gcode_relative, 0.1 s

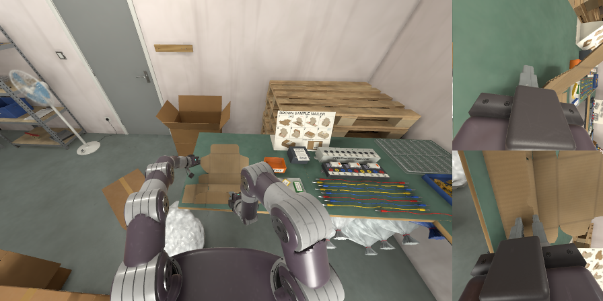R 456 -30 49, 74 29 -60, 62 2 78, 22. L 689 159 72, 53 -58 -62, -17 -79 59, 0. Base. Camera 23 1 839, 71 0 -70, 0 -100 0

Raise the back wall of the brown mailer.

T1 G91 G1 X0.0 Y0.0 Z0.0 A0.0 B0.0 C0.0 S23.6
T2 G91 G1 X-12.4 Y-1.4 Z9.5 A-0.2 B2.0 C-0.7 S0.0
